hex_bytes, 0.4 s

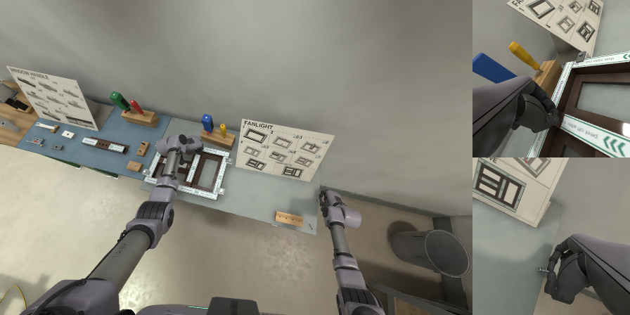R 453 951 123, -15 99 -4, 34 8 94, 0, tips 15 38 108, 21 51 109, 5 43 70, -11 40 62, -27 38 56. L -208 872 376, -4 100 6, -81 1 -59, 0, tips 15 -41 124, 21 -52 125, 5 -48 125, -11 -41 61, -27 -39 55. Base. Camera 944, 0 93 36, 100 0 0

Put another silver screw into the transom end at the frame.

8157F67B3800800800FEA7F37F580D8008008008008008007FF80D7F97FF80D7EC8067FF842800800800F397FF87180980C7928148007708087FE80D8217FD80E827800800800
